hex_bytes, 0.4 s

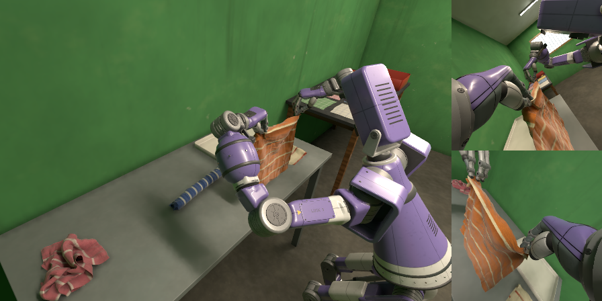R 339 495 1049, -26 96 6, -94 -26 22, 0, tips 14 52 120, 24 55 126, 4 56 126, -12 49 122. L 158 469 842, 40 79 47, -51 61 -60, 0, tips 12 -41 124, 21 -47 125, 4 -49 126, -13 -47 122. Base. Camera 1702, 3 56 83, 100 -5 0

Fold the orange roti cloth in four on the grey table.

800800800800800800FFF800800800800800800800800800800800800800800800800800800FEF800800800800800800800800800800800800800800800
